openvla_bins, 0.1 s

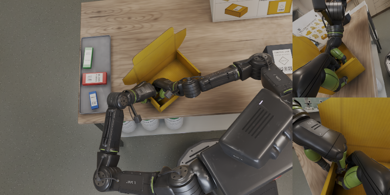R 31 -4 1370, -42 57 71, -54 -78 31, 9, tips 14 30 124, 15 65 126, 7 44 74, -10 41 66, -21 39 59. L 22 2 1346, 21 22 95, -79 61 4, 1, tips 19 -34 123, 17 -53 122, 7 -46 59, -10 -43 56, -22 -42 51. Base. Camera 2179, -10 -32 -94

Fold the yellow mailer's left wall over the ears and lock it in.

127 129 128 128 128 128 31 128 128 128 128 128 128 128 128 128 128 128 128 128 128 128 128 128 128 128 128 128 0 128 128 128 128 128 128 128 128 128 128 128 128 128 128 128 128 128 128
